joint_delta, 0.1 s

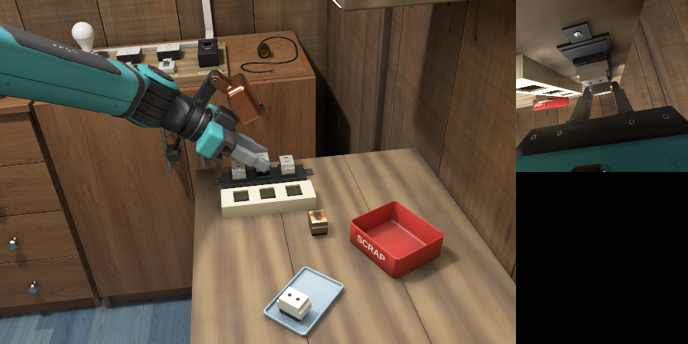R joints -16 -3 126 -66 48 102, 668 20 842, 57 -54 -62, 68 73 0, 36. Camera 137 -481 1290, 60 58 -55, 66 -75 -6

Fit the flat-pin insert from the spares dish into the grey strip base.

R501503504494497508489
